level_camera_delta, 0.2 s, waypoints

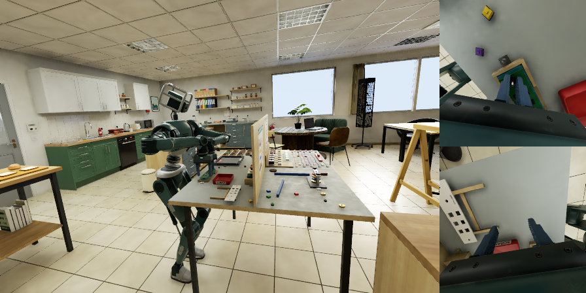R -119 380 1139, 0 100 0, -96 0 27, 64. L -91 450 1495, 1 100 1, 53 0 -85, 13. Base. Camera 492, -1 19 98, 100 7 0

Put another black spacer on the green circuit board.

R500500500500500500464 L500500500500501500513 B500500500
